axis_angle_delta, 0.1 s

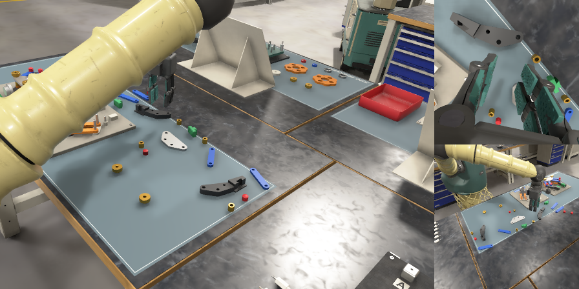R 840 -235 96, 0 0 -100, 1 -100 0, 38. Base. Camera -188 -677 648, 82 19 -54, 28 -95 9

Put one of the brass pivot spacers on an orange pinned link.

position: 1.6 -4.1 -1.2; rotation: -0.88 -0.48 -0.02 0.4
base: 0.0 0.0 0.0
